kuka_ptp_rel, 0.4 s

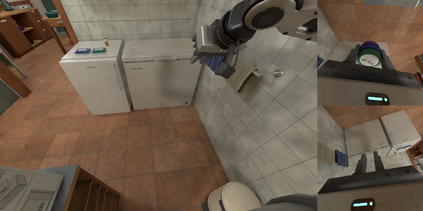R joints 109 61 -87 129 71 -79 71, 461 -203 372, 68 7 -73, 0 100 9, 22. L joints 95 83 -60 116 100 -102 20, 377 361 390, 33 -9 -94, 26 97 0, 57. Torso joints 486. Base. Head -10 46. Camera 120 -14 540, 68 -12 -72, -17 -98 0

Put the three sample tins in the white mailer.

R: PTP_REL {A1 -0.04, A2 -0.06, A3 -0.03, A4 -0.10, A5 -0.02, A6 0.03, A7 -0.03}
L: PTP_REL {A1 -0.03, A2 -0.06, A3 -0.04, A4 -0.08, A5 -0.05, A6 0.02, A7 -0.03}
L: GRIP(47.3)
SET_base({forward -15.3, left 0.0, turn_left -0.68})
